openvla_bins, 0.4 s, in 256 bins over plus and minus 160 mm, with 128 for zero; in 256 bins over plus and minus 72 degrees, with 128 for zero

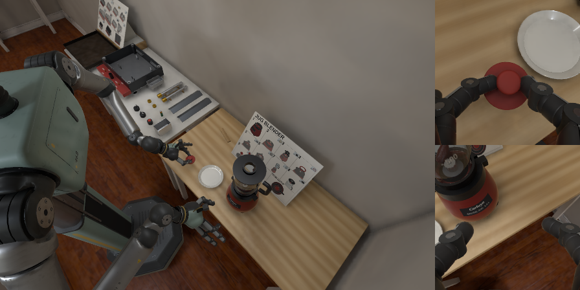R -13 272 860, 71 20 67, 26 82 -52, 70, tips 0 -44 145, 23 102 129, 0 43 147, -23 102 129. L -154 69 1190, 71 32 63, 17 79 -59, 19, tips 0 20 145, 23 -77 146, 0 -16 145, -23 -77 145. Base. Camera 1131, 0 -54 -84

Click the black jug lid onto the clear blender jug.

128 128 128 128 128 128 142 128 128 128 128 128 128 128 128 128 128 128 128 121 144 160 129 129 128 7 128 127 127 128 127 128 128 129 127 128 129 128 128 128 128
